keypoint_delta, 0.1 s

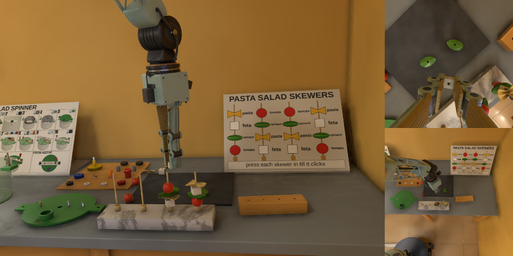R -74 269 863, 2 100 2, 52 1 -86, 20. Base. Camera 404, -1 21 98, 100 6 0

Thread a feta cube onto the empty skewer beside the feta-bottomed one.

R474475462508500481483500513 B500500500
